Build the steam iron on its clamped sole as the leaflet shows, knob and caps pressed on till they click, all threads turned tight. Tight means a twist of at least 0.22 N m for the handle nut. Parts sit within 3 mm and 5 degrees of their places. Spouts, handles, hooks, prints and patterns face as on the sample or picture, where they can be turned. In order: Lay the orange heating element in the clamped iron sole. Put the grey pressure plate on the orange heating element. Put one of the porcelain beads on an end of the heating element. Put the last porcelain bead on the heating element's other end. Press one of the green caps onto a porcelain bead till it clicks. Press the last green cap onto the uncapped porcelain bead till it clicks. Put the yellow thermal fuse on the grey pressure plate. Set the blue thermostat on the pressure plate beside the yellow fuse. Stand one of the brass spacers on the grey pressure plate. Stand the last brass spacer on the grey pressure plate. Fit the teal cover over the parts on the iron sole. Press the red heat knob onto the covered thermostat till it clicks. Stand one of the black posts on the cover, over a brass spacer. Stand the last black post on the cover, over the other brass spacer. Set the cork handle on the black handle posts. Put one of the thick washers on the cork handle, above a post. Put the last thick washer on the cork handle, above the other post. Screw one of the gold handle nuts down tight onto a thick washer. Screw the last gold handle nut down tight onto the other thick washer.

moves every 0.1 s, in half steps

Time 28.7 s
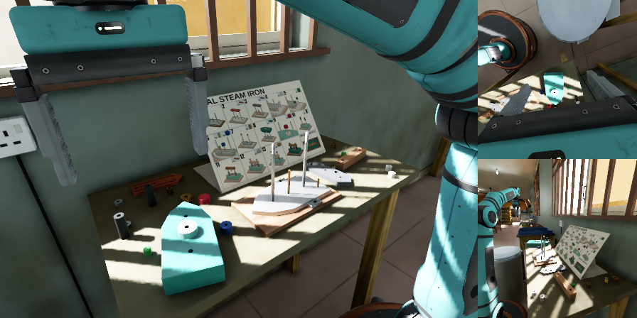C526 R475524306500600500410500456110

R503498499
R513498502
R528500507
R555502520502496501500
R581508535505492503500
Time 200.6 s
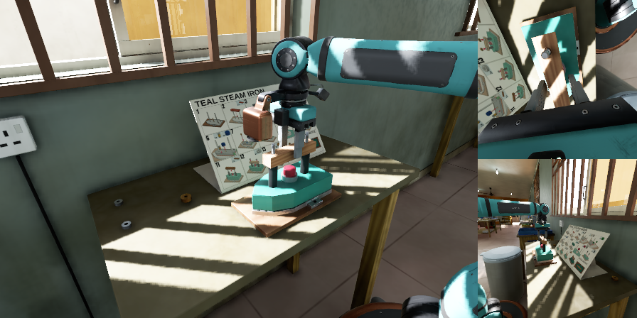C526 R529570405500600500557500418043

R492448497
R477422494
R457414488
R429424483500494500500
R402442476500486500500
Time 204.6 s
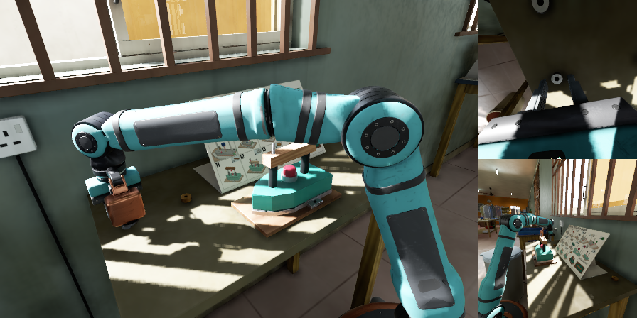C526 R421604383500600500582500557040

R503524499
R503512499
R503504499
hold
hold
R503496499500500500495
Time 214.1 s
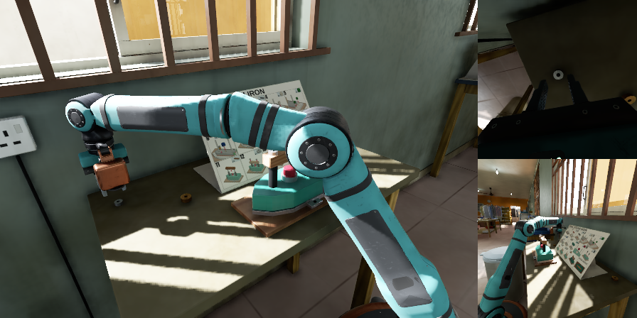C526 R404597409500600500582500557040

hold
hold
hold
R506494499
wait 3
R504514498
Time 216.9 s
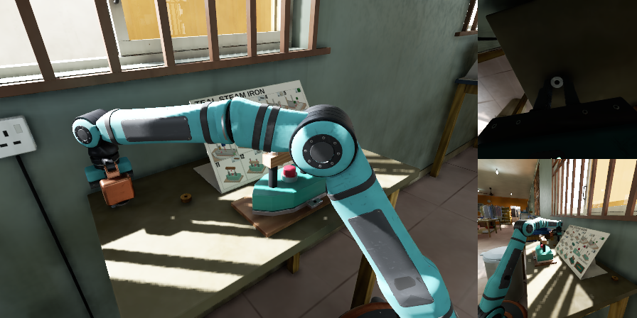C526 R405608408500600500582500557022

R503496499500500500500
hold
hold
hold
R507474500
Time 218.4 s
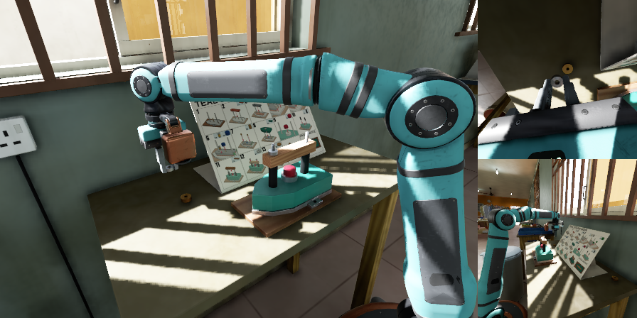C526 R450580408500600500582500557022

R639454499
R639456499
R640458502
R640458505
R640458505
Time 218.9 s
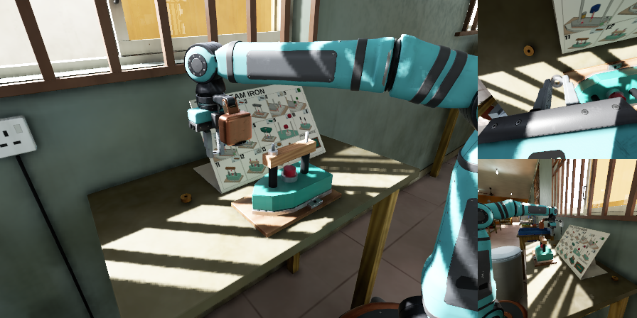C526 R483570409500600500582500557022

R640458505
R639458506
R640454509
R639452511
R637450510
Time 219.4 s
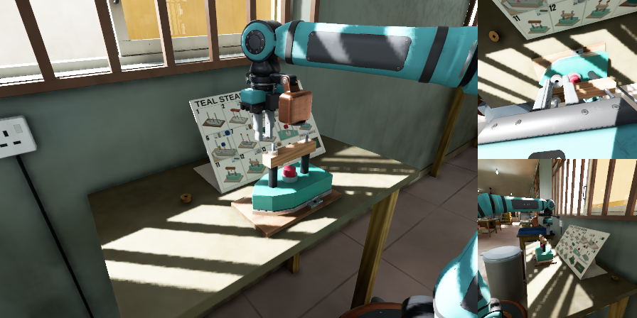C526 R515560411499600500582501557022

R634452510
R622458509
R606468508
R576488506
R547504503
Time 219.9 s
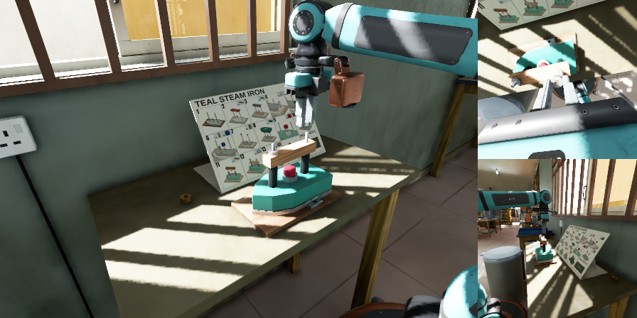C526 R540554412499600500582501557022

R520516502
R507518500
R503512499
hold
hold
hold
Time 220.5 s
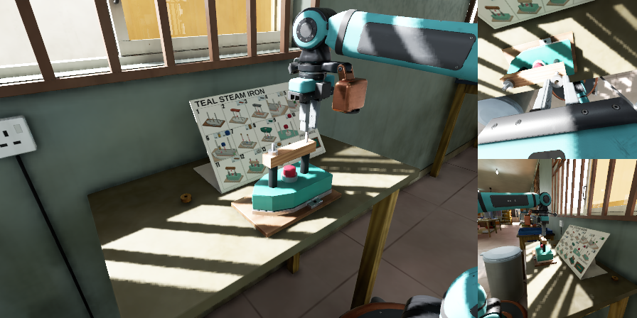C526 R541557413500600500582500557022

hold
hold
R499498497
R498500496
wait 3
R503504499
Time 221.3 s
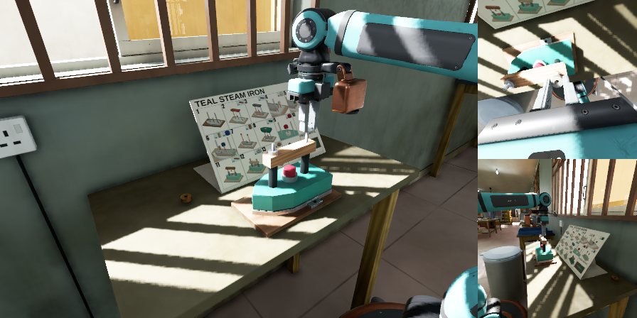C526 R541557413500600500582500557022

R503510499
R501518498
R501522498
R501526498
R501528498
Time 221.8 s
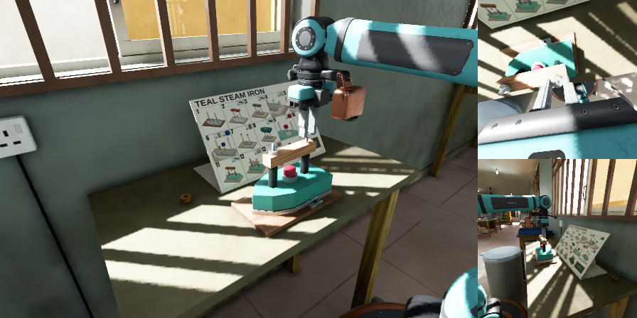C526 R541562413500600500582500557022

R501524498
R501518498
hold
R502504497
hold
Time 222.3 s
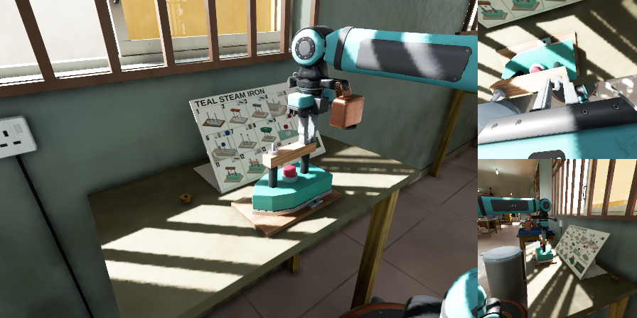C526 R541566413500600500582500557022

hold
hold
R501500498500500500512
hold
hold
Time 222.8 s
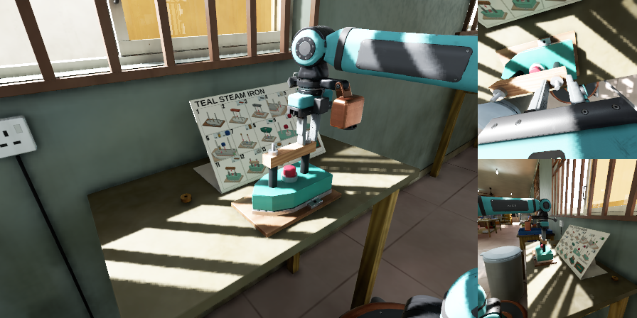C526 R541566413500600500582500557034

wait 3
R492478504500500500513
R477460513500498500500
R445454527500496500500
R414466540500496500500
R384488543500494500500
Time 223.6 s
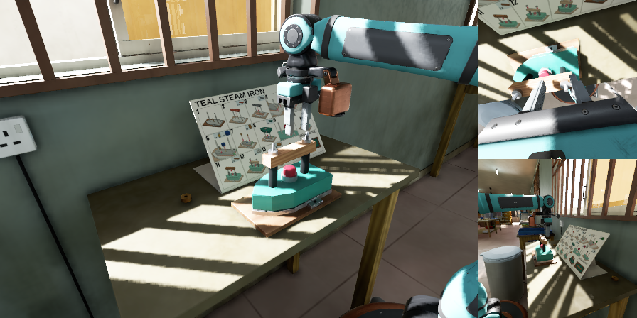C526 R532559417500600500581500558047

R367508538500492500500
R359526521500492500500
R359538504500492503500
R364550483500490503500
R368556470500490503500
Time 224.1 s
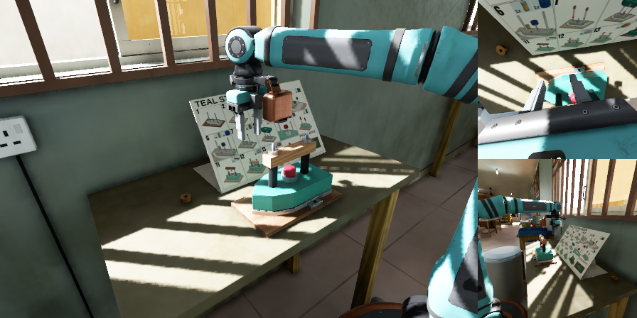C526 R503564422500600500578500563047

R375562457500490500500
R377566450499492502500
R382570447500492503500
R384572450500492503500
R391572462
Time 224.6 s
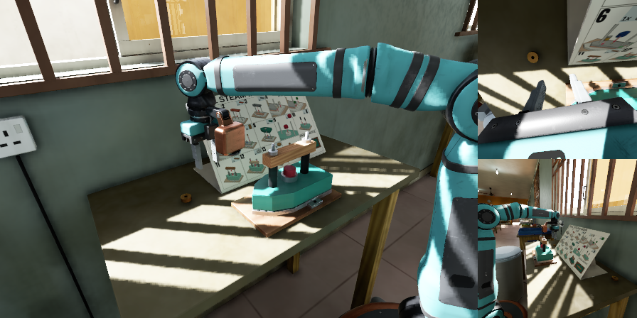C526 R470581411500600500573499569047

R399570479499496501500
R431560494
R462544502
R487522504
R497510503
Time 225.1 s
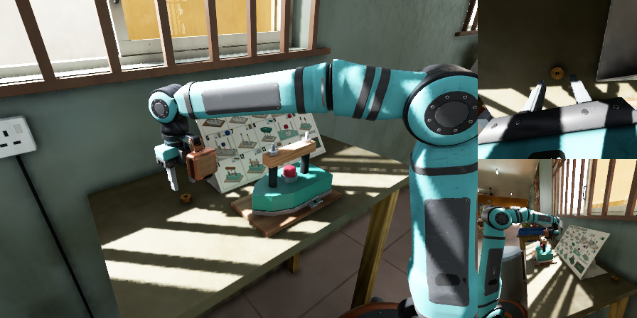C526 R455594409500600500572500570047

hold
hold
R501498499
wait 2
R504516499
R506534497
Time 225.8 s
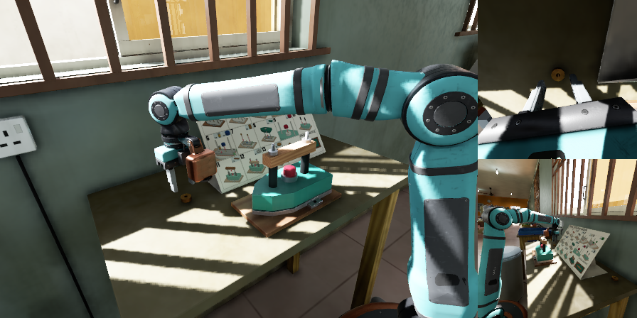C526 R455596409500600500571500570047

R506546497
R503540497
R503534497
R501528499
R503518500
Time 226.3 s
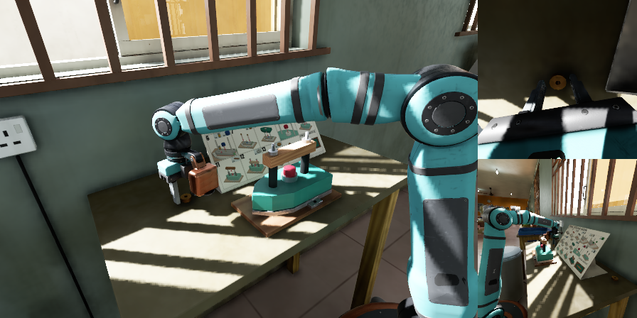C526 R455605409500600500572500570047

R503506500
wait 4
R503496500
hold
hold
R503496500500498500460
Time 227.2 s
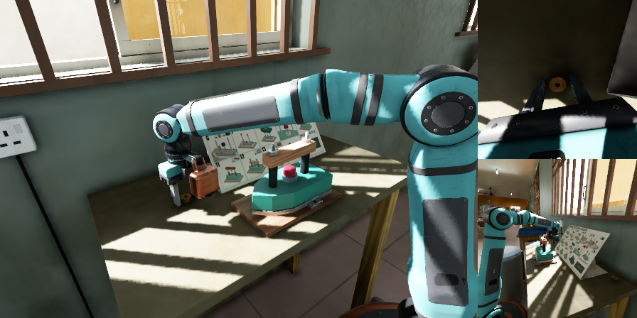C526 R455607409500600500572500570047

R503496500500498500460
R503496500501500501461
hold
hold
R503498497500500500500
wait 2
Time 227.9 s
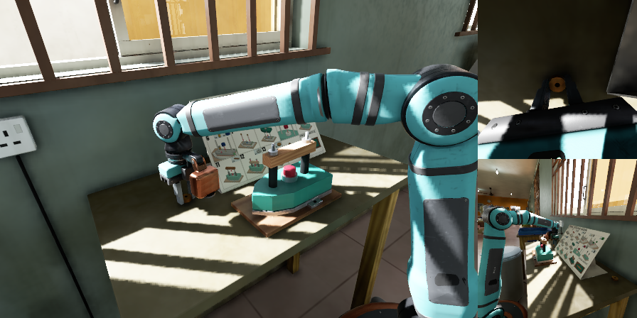C526 R455607409500600500571500570029

hold
R504472499
R508442497
R525408494
R548390488
R575382484
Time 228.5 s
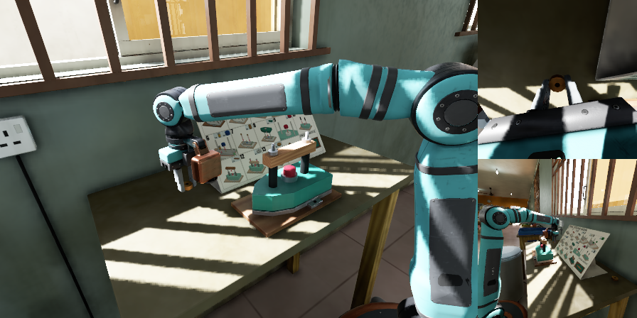C526 R458596408500600500571500570029

R593388482
R609402484
R620414484
R627422485
R631426484
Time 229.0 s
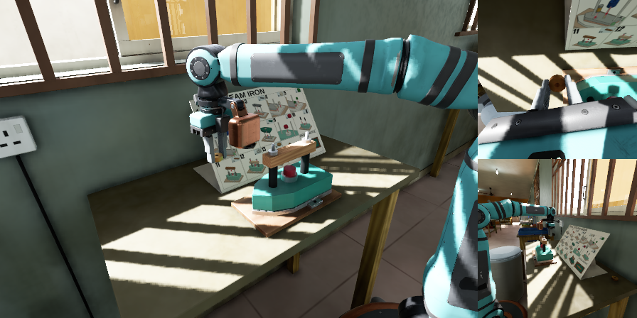C526 R481572405499600500571501570029

R629428481
R626428475
R613432474
R596440471
R568466477
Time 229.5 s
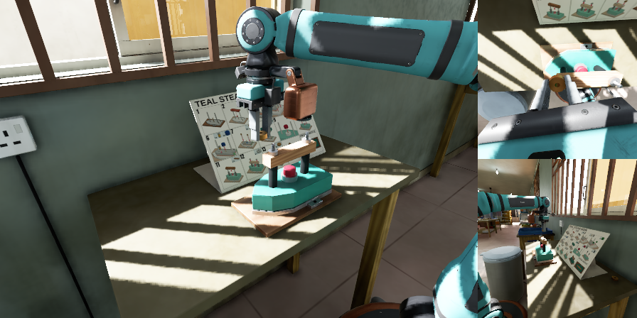C526 R511555399499600500571501570029

R542490483
R520510491
R507516496
R503512497
R501504499
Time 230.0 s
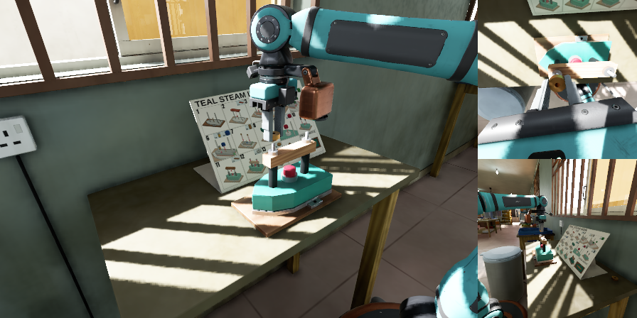C526 R517556397500600500571500570029

hold
hold
R501504499
R501508499
R501514499
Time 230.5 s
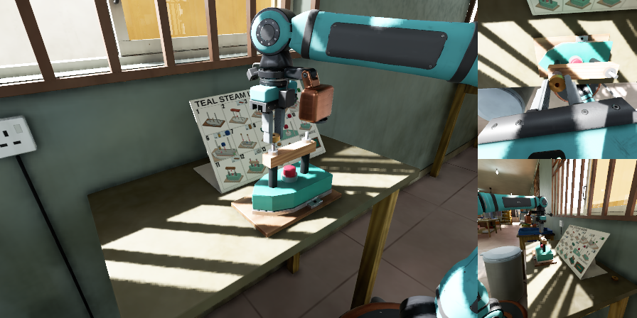C526 R517557397500600500571500570029

R501516499
R501518499
R501518499
R501516499
R501512499
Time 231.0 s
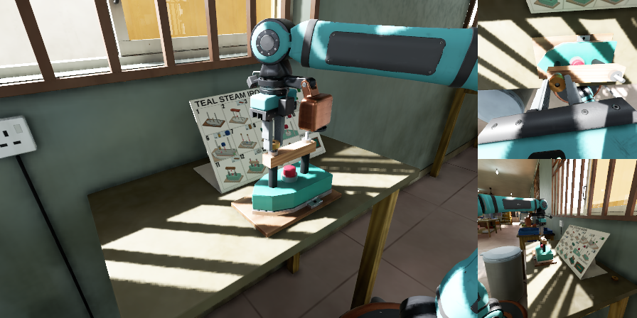C526 R517562397500600500571500570029

hold
hold
R501504499500546500500
R503504500500590500500
R503504500500620500500
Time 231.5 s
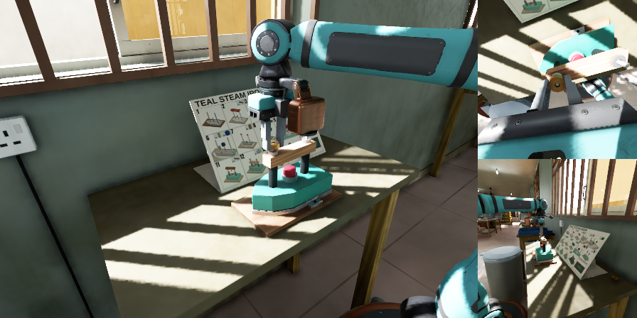C526 R517562397500600500591500541029

R503504499500626500500
R503504499500626500500
R504504500500626500500
R504502500500626500500
R504502499500626500500
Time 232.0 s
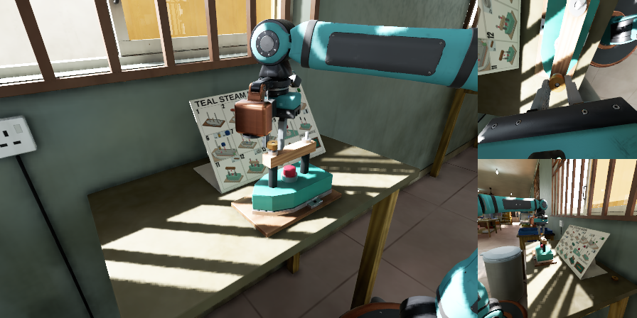C526 R517562397500600500583500444029

R504502498500626500500
R504502499500626500500
R504502498500628500500
R504502497500628500500
R504502499500626500500
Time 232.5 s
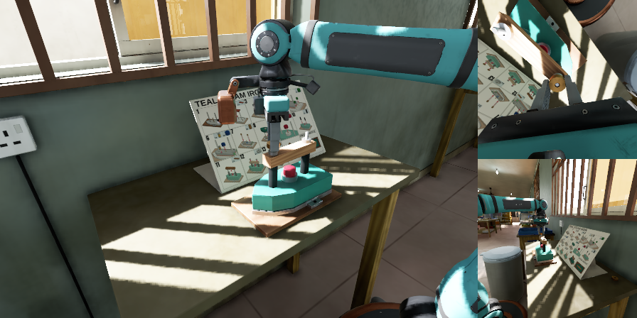C526 R517562397500600500495500400029

R504502498500626500500
R504502497500626500500
R503502497500626500500
R503502498500626500500
R503500497500626500500
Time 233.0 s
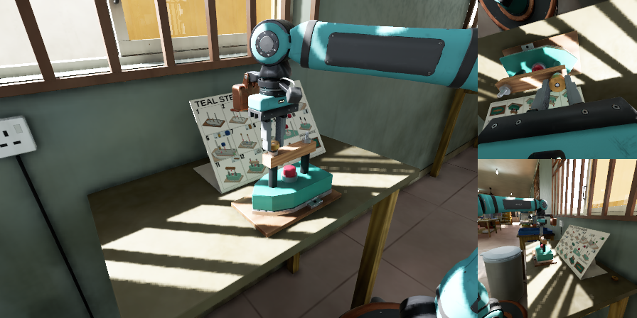C526 R517562397500600500412500452029

R502500497500626500500
R503500497500626500500
R503500496500626500500
R502500498500628500500
R502500498500628500500
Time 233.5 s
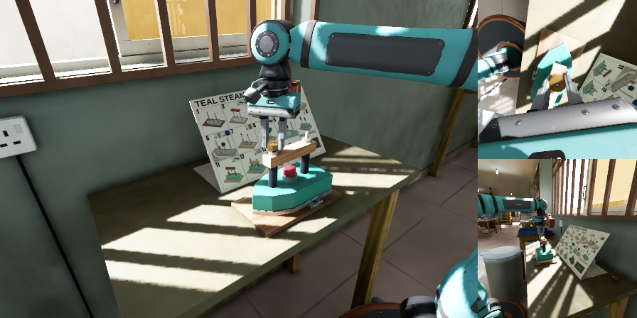C526 R517562397500600500414500550029

R501500497500626500500
R502500499500626500500
R501500499500626500500
R501500498500626500500
R503498499500618500500
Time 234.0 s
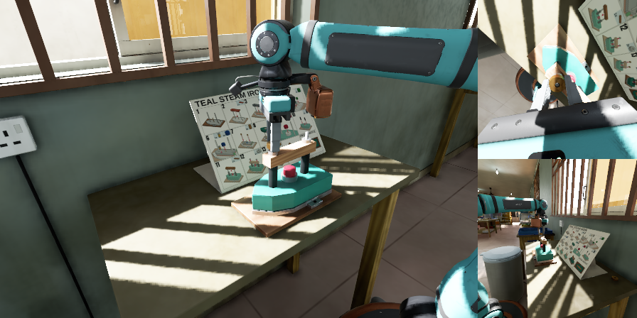C526 R517562397500600500498500600029

R502498498500580500500
hold
R502498500500508500500
hold
hold
R502498500500500502511
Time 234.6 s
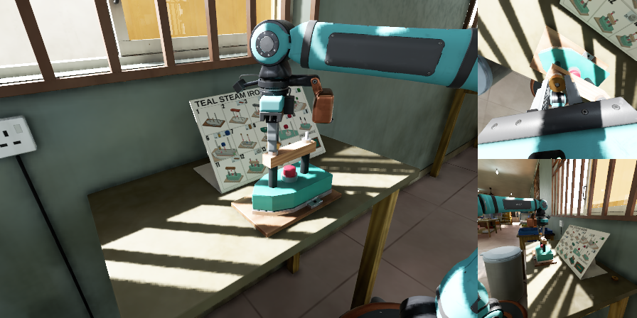C526 R517562397500600500523500597029

hold
hold
R501498498
hold
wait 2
R501498498500456500500
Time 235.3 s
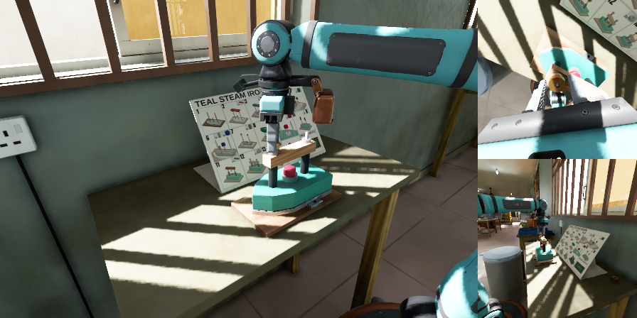C526 R517562397499600500522500598040

R501498498500412500500
R502498500500384500500
R502498500502380500500
R502498498502380500500
R502498496502380501500
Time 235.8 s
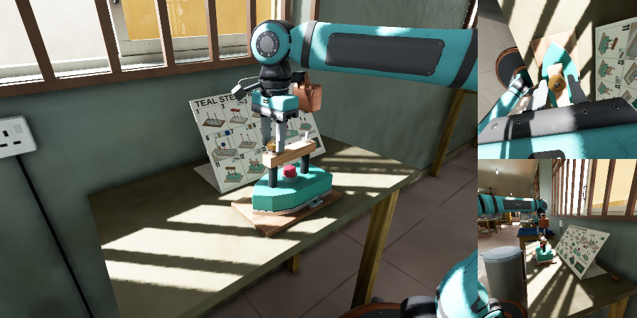C526 R517562397500600500443500582040

R502498497500380500500
R501498499500380500500
R502498499500380500500
R502498499500380500500
R504498499500380500500
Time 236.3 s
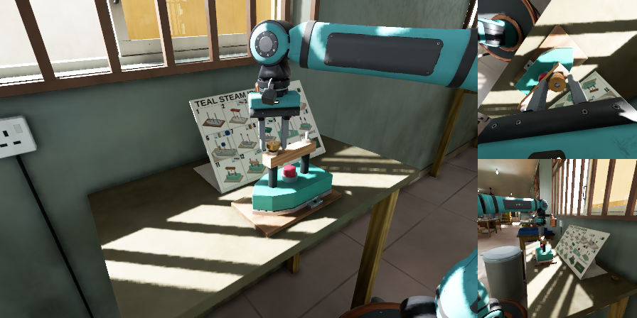C526 R517562397501600499401501489040

R502498498502380502500
R502496498502380502500
R503496499500380500500
R503498499500380500500
R501498499500380500500
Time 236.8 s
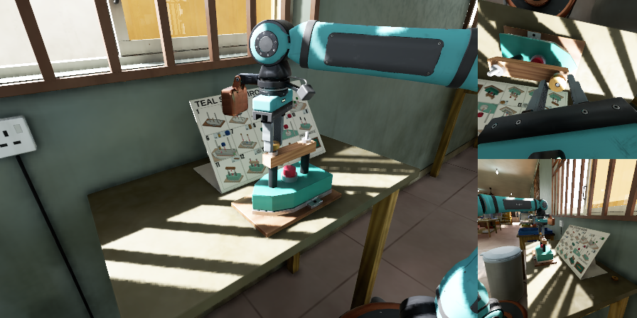C526 R517562397501600500454500411040

R502498499500380500500
R502498499500380500500
R502498500498380500500
R502498498498380500500
R502498498500380500500
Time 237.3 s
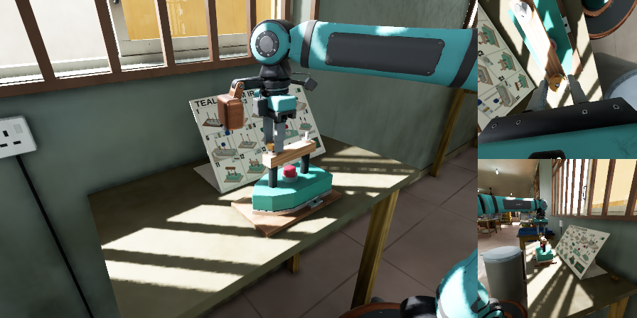C526 R517562397500600500549500413040

R501498498500380500500
R501496498500382500500
R501496499500382500500
R502498499500380500500
R502498499500380500500
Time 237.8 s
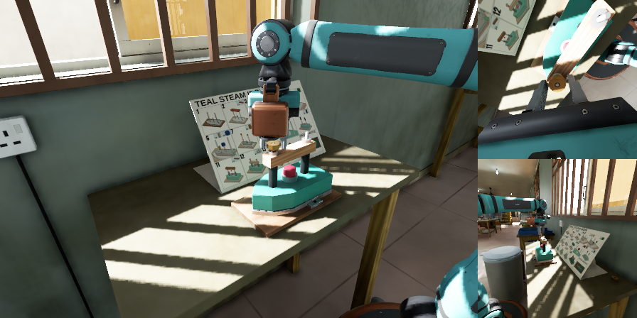C526 R517562397500600500600500492040

R502498498500380500500
R502498498500388500500
R502498498500424500500
R503498499501464498500
R501498498
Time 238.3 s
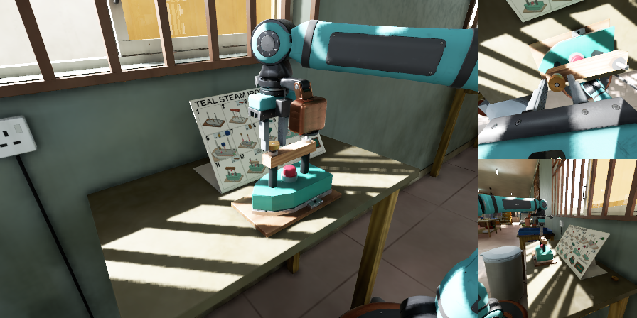C526 R517562397500600500585500553040

hold
hold
R503498499500500500460
hold
hold
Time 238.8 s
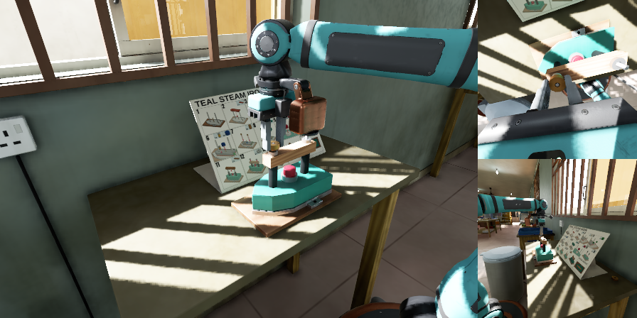C526 R517562397500600500585500553029

hold
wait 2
R503498499500544500500
R503498499500588500500
R503498499500618500500
R503498499499620502500
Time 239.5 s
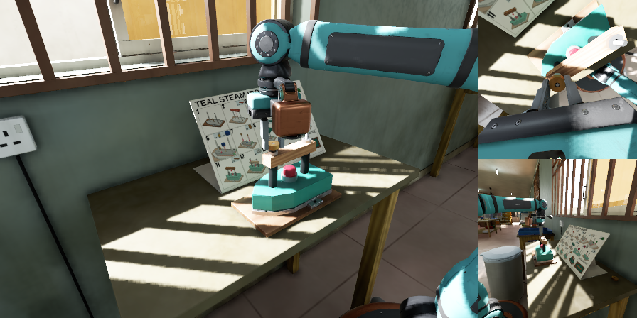C526 R517562397500600500598500521029

R502498498500622502500
R502498500500620502500
R502498499501620502500
R502500499501620502500
R502500499501620502500
